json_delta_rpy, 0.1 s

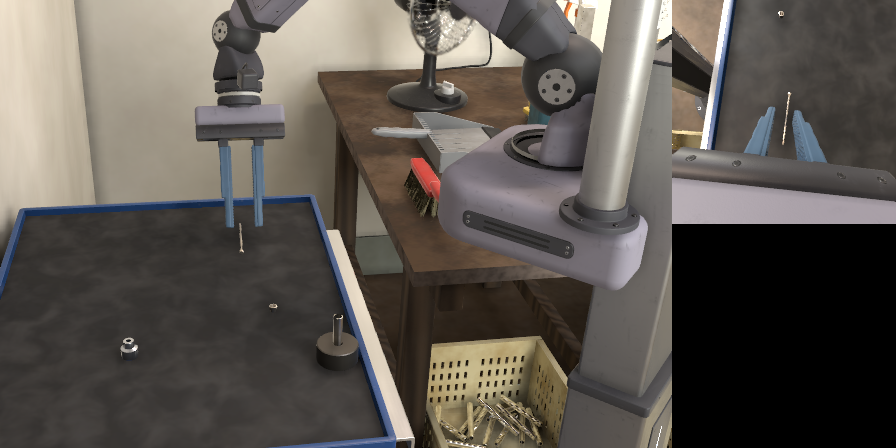R 444 189 32, -31 33 -89, 74 67 -1, 30. Camera -334 1076 634, 51 -73 -46, -81 -58 3

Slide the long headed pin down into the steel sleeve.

{"arm": {"position": {"x": 1.4, "y": -0.1, "z": -0.9}}}
